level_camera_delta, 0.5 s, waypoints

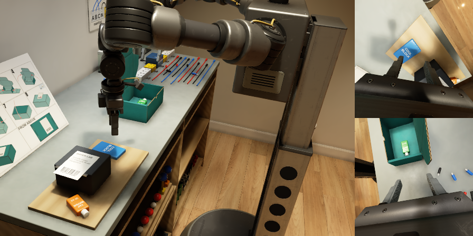R -87 492 1489, -12 89 -45, -96 1 27, 66. L -160 536 905, 0 100 0, 28 0 -96, 54. Base. Camera 663, 4 47 88, 100 -8 0

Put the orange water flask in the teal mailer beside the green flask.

R500500500 L487498386500569500500
